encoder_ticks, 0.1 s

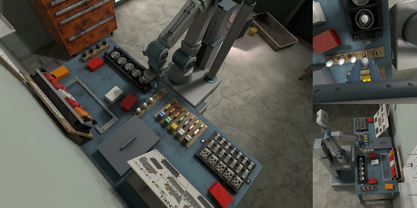R joints 6 -16 10 130 3 66 -83, 329 29 122, 0 0 -100, -100 8 0, 19. Torso joints 368. Base. Camera 713 376 873, -36 -30 -88, -71 70 5
2114,1870,2158,3523,2082,2796,1105,19,368,0,0,2048

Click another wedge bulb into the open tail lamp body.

2177,1860,2090,3521,2061,2813,986,9,368,0,0,2048
